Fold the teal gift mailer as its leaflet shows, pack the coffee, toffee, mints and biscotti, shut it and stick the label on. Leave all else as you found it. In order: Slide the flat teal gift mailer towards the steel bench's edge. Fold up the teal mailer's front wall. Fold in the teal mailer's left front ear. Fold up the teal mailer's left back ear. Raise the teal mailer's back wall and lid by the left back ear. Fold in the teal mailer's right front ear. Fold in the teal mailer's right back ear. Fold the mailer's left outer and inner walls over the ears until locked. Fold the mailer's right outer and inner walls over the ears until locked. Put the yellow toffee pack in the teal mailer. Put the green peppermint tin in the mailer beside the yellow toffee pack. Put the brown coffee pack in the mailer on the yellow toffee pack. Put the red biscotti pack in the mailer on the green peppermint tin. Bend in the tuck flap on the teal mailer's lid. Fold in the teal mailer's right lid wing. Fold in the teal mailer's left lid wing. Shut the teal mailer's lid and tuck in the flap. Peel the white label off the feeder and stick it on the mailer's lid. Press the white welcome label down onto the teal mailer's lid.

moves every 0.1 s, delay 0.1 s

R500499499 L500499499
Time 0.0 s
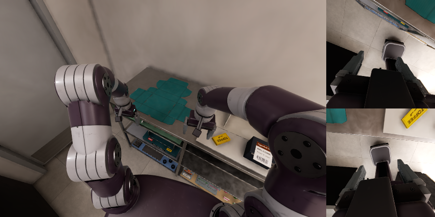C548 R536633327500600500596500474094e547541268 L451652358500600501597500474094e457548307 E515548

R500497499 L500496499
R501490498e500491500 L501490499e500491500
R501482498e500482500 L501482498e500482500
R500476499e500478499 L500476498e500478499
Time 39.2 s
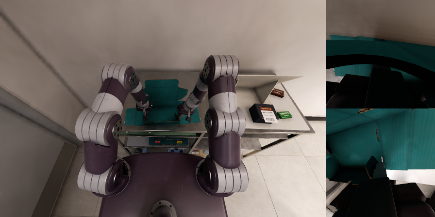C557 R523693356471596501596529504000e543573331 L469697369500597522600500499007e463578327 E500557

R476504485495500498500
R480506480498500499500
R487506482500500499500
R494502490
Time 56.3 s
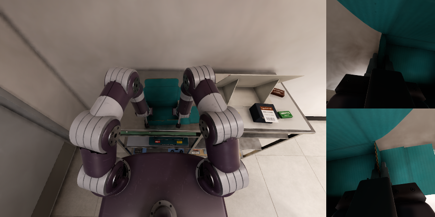C557 R524698371498584555600501503006e528581329 L470694368497586551600502501021e467578322 E500557

hold
L497501501500500503494
hold
hold
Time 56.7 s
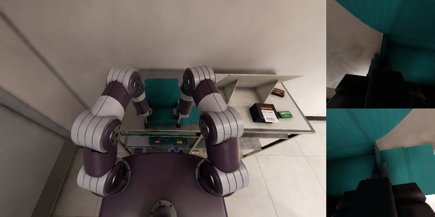C557 R524698371498584555600501503006e527581329 L469694368493586551600507501015e468578323 E500557

L499501501501500502500
L500502501
L500503501501500501500
L500506501501500500500
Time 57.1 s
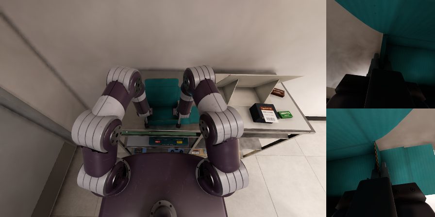C557 R524698371498584555600501503006e528581329 L469694368493586551600507502015e469578323 E500557

L500508501
L500511501500500501507
L500513501
L500513501500500502510
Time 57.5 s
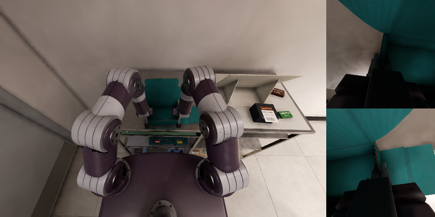C557 R524698372498584555600501503006e528581330 L470695369495585552600505502016e468579324 E500557

L500510501500500502503
L499507501
L499507502
L499507502
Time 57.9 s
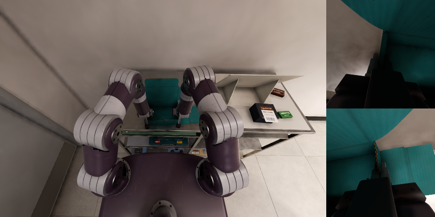C557 R524698372498584555600501503006e528581330 L470698368494586551600506501019e469581325 E500557

hold
hold
L501505501502500497488
R499505499500500500511 L502503500502500494500
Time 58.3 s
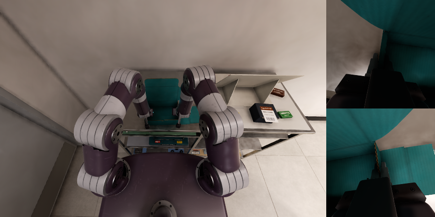C557 R524698372498584555600501503006e528581330 L470698368494586550600506501019e469581325 E500557

R499503497 L502503500502500495500
R500497494500500500515 L502503500
R502480485
R503461479
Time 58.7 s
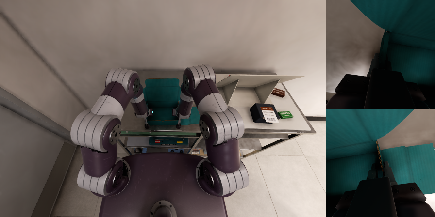C557 R524696369498584554600501503022e528581328 L471697367499587550600500502013e467580323 E500557

R507455477
R514457480500499501489
R528467489498499503500
R541479499495498505489
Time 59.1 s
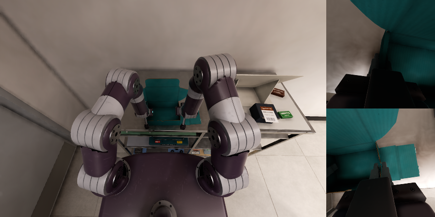C557 R528678360496584555600502504011e532563317 L471697368500587550600500501013e467580323 E500557

R548487505495498505500 L499502500503499497500
R551493507495498505500 L499502500503499493500
R551499507495498505500 L499501500503499492500
R549506506496497505500 L498500500503499492500
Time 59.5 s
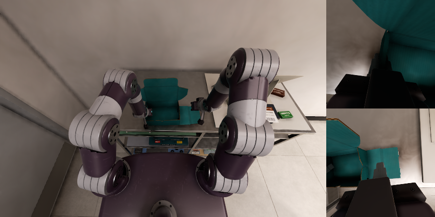C557 R549673362487587548599511507000e551557313 L470697367505586550600494501013e464580323 E500557

R544516505496497505500 L498500500502500491500
R536526504495497505500 L498500500502500492500
R521538502494497505500 L498499501502500495500
R506544500494497505500
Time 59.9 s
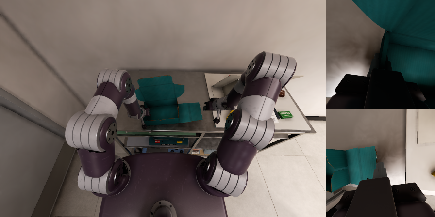C557 R567682365478589541597520510000e569564318 L470697367514585551599483502013e459580323 E500557

R499529499
R498508499
R497500498500500500500
hold
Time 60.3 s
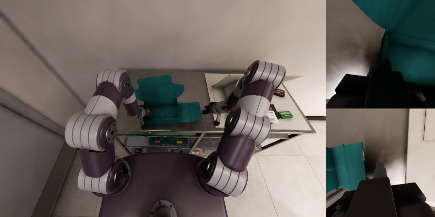C557 R568693364473589536596524511000e575575324 L470697367514585551598482502013e459581323 E500557

hold
hold
hold
hold
R498499500
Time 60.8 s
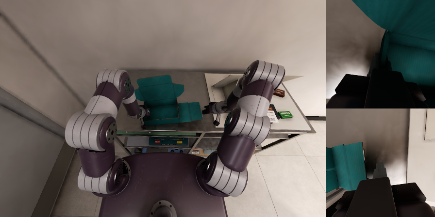C557 R568693364473589536596524511000e574575324 L470697367514585551598482502013e459581323 E500557

hold
hold
hold
R493500501497497506500
R486501502493495513500
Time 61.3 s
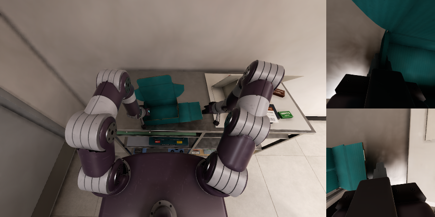C557 R568693365473589536596524511000e574575324 L470697367514585551598482502013e459581323 E500557

R483502501491495516500
R482501499492495516500
R481501498492495517500
R481500498492496516500
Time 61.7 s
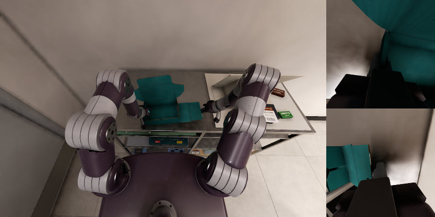C557 R561693366452585523588546514000e577581327 L469697367514585551598482502013e459581323 E500557

R480499497492498513500
R477497498493499509510
R476490499497499504509 L500500500501500502500
R478483500503500499524 L500500500501500505500
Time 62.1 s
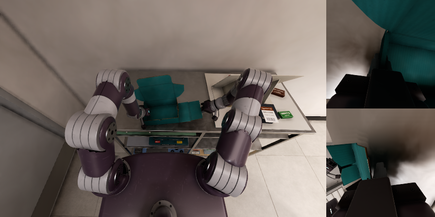C557 R552693365435575511576564511005e577588330 L469697367515585551598482502013e458581323 E500557

R481480500507501497500 L500500499501500508500
R483479501509501496533 L501501499501500510500
R484478502510501496500 L501503499500500509500
R485477503511501496506 L500504499500500508500
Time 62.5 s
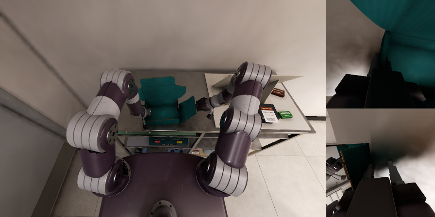C557 R544686366438577518579560515051e570578329 L470697368506586551600492501013e463580322 E500557

R483479502511501497500 L499504499501500506500
R479482501511500498505
R476489500507500499500
R474497499502500501513
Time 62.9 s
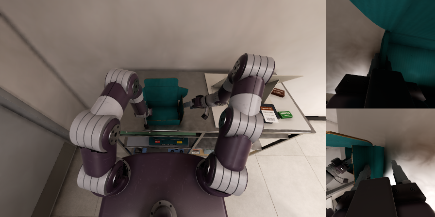C557 R536677367442576531582552524062e563569325 L470697368500587550600499501013e465580323 E500557

R471507494500498505500 L499503499502500501500
R469515491500496508500
R473515492
R480511496500501499489
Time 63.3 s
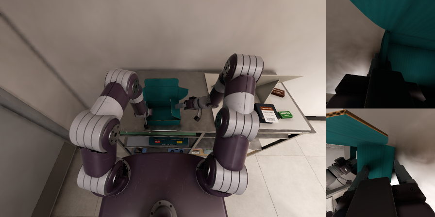C557 R524679366438572531578556527075e557572328 L470697368500586550600500501013e466580323 E500557

R490508500500504491500
R498508502500506485491
R500508503501507484500
R500507502502507484493
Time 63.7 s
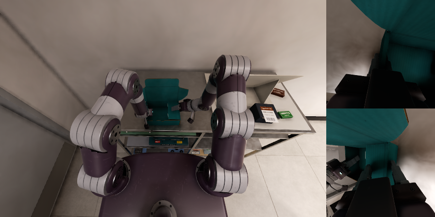C557 R520684366448578534585547522055e549572329 L470697368499586550600500501013e466580323 E500557

R501507502503508483500
R501507502503508483495
R502507501502507484500
R501508501502507485495
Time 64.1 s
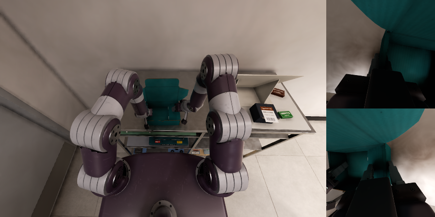C557 R521686367473586543596523513044e538569326 L470697368499586550600500501013e466580323 E500557

R501510501503508486500
R501515501504507487500
R501518504504504492500
R500519506504501498490
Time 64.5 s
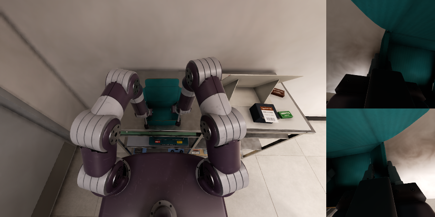C557 R521690368497587549600502503039e527573325 L470698368499586550600500502013e466580323 E500557

R502511505502500500488
R503506503501500500490
R506502502500500497490
R509501502500501494490
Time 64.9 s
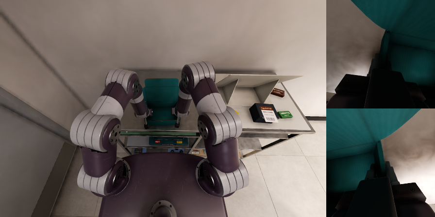C557 R522694369498586552600501502028e526577328 L470698368499586550600500502013e466581324 E500557

R510500502500501493490
R508500502501501492490
R506501501501501493490
R503501501500501496491
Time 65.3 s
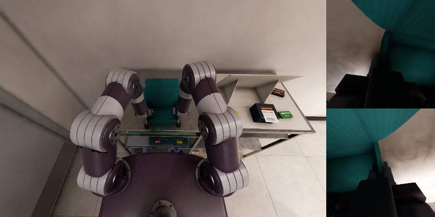C557 R525694369503586551600495502018e526577327 L470697368499586550600500502013e466580323 E500557

hold
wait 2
R501502501500500498504
R500504501
R500506501500500500500
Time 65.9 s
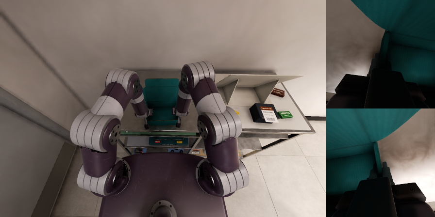C557 R525694369505586551600493502014e525577328 L470697368499586551600500502013e466581323 E500557

R500509501
R500511501500501499508
R501513501
R500511501501500498510
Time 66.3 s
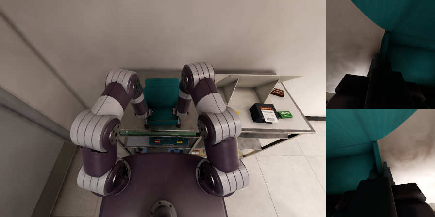C557 R525696369504586551600494502016e525578328 L470697368499586551600500502013e466581323 E500557

R500509501501500499503
R500507501
R501507501
R501506501502501499500
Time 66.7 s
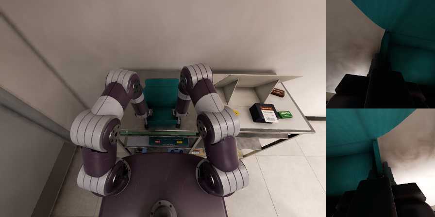C557 R525698369504586550600494502019e525580329 L470698368499586551600500502013e466581324 E500557

hold
hold
R501506501502501500503 L501503500501500500510
L501503500501500500509
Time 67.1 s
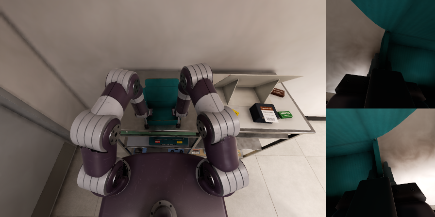C557 R525698369505586550600493502019e525580329 L470697368499586551600500502013e466581323 E500557

hold
Re495508506
R500505501503501500512 L501503500502500500512
R500501500 L500500500
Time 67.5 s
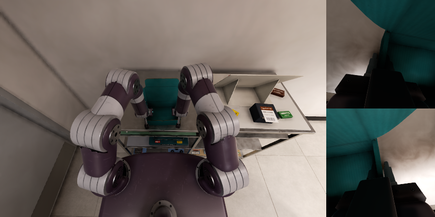C557 R525698369505587550600493502022e525580330 L470697368499586550600500502022e466581323 E500557

R499493498 L500494498
R499477488502500499500 L501478488
R499463477502500500504 L500463477500500500504
R502459469499501500500 L497459469498500500500
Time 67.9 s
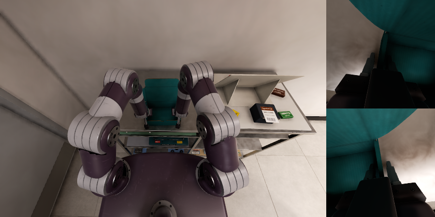C557 R524693366505586551600493502034e524575325 L470693365499586551600500502034e466576318 E500557

R506463468496501501505 L493464466495501500510
R509476475493499504500 L488475466490502497500
R510488481491498506505 L482483467485503495511
R511494483491498507500 L477489467483501498500
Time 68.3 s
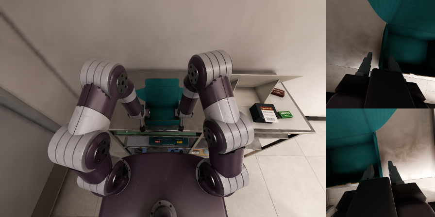C557 R526678354503589546600496503043e529559315 L467678352502589545600498500048e461560308 E500557

R512494481491499506511 L474490466484500502510
R518492474489501502500 L475490466484500503500e487487484
R524490467486502498510 L475489465484500503511e488491483
R526489466485502497500 L475489466484500502500
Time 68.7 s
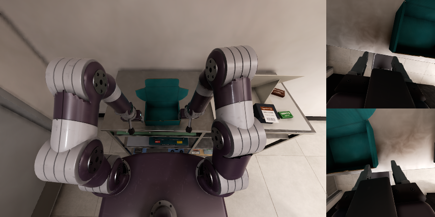C557 R532675344495595532600504504059e538554310 L457673337502597522600498500069e454553298 E500557

R526489466485502497511 L476490468484500502500
R527490466484502498500 L485494480490500501500
R526490469485502499500 L495498493
R516494480491501499500e509495490
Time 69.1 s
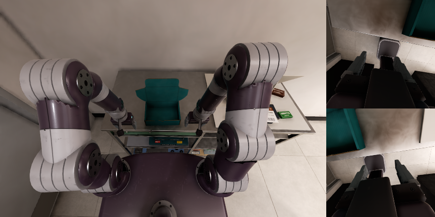C557 R544671330499599510600500501080e545548303 L448670326501600503600499499080e450550294 E500557

Re502499496
L500499499499500500500
R499499500
hold
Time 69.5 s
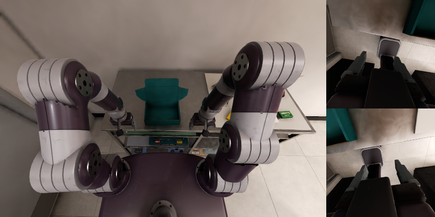C557 R547669325500600502600500500080e546546301 L448669326500600502600500499080e449550294 E500557

hold
hold
R501500499 L499500498
R502500499
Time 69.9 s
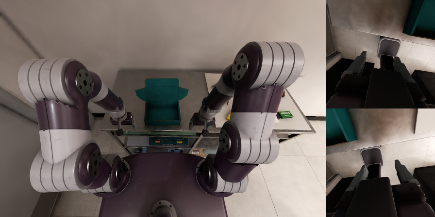C557 R547669325500600502600500500080e546546301 L448669326500600502600500499080e449550294 E500557

hold
hold
hold
B501498499
B502490496
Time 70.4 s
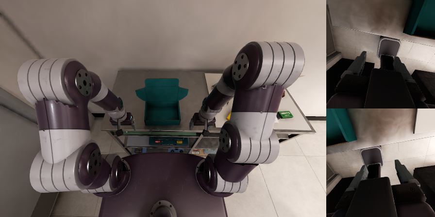C557 R548669325500600502600500500080e547546301 L448669326500600502600500499080e449550294 E500557

B503480491
B504469486
B505460481
B507451477
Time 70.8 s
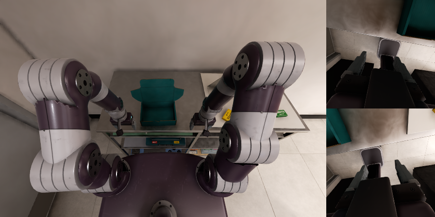C557 R549669325501600502600499500080e549546301 L449670326501600502600499499080e452550294 E500557

B508445475
B508440473
B508437470
B508435469
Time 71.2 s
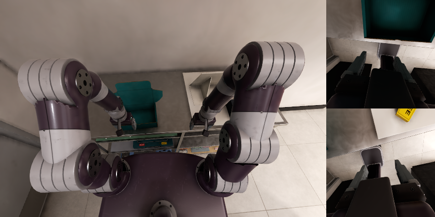C557 R548669325501600502600500500080e547546300 L448669325500600502600500499080e450550293 E500557

B508435470
B508437471
B508441473
B507446475
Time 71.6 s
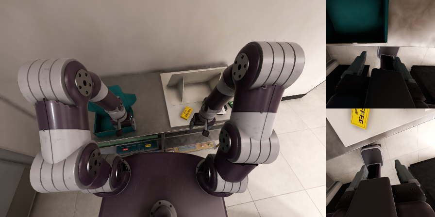C557 R548669325500600502600500500080e546546300 L448669325500600502600500499080e448550293 E500557

B506454478
B506461482
B505470486
B503481491
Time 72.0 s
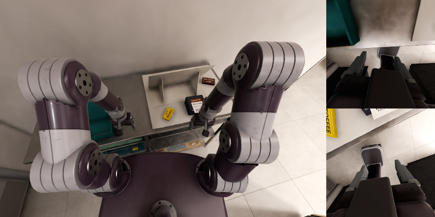C557 R547669325500600502600500500080e545546301 L447669325500600502600500499080e448550293 E500557

B501492496
hold
hold
hold
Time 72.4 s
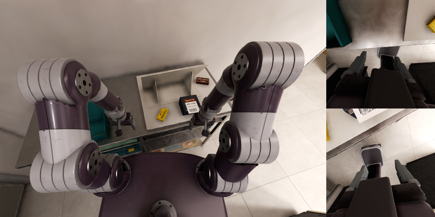C557 R547669325500600502600500500080e545546300 L447669325500600502600500500080e448550293 E500557

hold
hold
hold
hold
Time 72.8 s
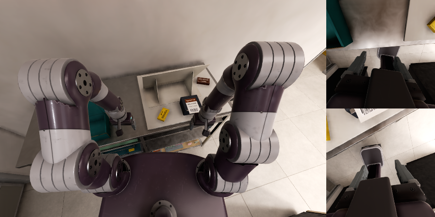C557 R548669325500600502600500500080e547546301 L448669326500600502600500499080e449550294 E500557

hold
L518501512502505499500
L537502526505510499500
L545503531506512499500
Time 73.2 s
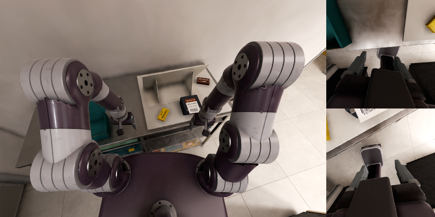C557 R548669325501600502600500500080e547546301 L451670328501600503600499497080e451550295 E500557

L546502531506512499503
L545502530506512498500
L544502530506512498500
L544502530506512498500
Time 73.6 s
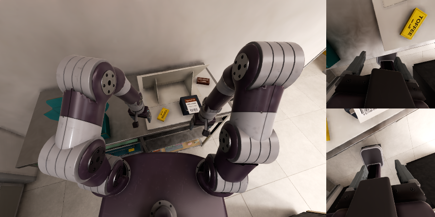C557 R548669325500600502600500500080e546546301 L470671341503599511598500479083e460554301 E500557

L545502530506512498500
L545502530506512497500
L542502528505511498500
L526501517503507499500
